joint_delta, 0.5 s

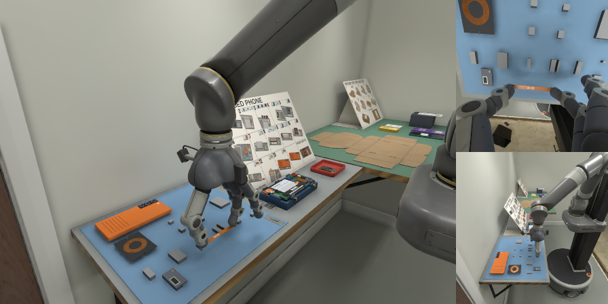R joints -81 35 -50 110 18 60 88, 443 334 863, 1 0 -100, -1 -100 0, 69, tips 0 -46 176, 30 100 174, 0 46 178, -30 101 173. Torso joints 671. Base. Camera 131 664 1183, 61 -72 -33, -76 -65 -1

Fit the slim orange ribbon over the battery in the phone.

R545412452615469448413485t500505499i500500500m500492499r500499500 B500500500
